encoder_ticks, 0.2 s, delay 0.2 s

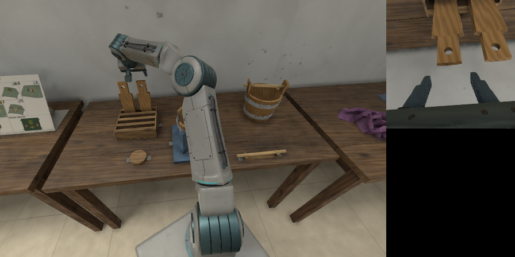R joints 27 46 54 65 -66 59 55, 795 -53 290, 57 -26 -78, 41 91 0, 66. Torso joints 464. Base. Camera -7 108 677, 60 -36 -71, -52 -85 0
2350,2568,2663,2787,1291,2725,2673,66,464,0,0,2048

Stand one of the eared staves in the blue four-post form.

2348,2579,2651,2794,1284,2707,2684,66,464,0,0,2048
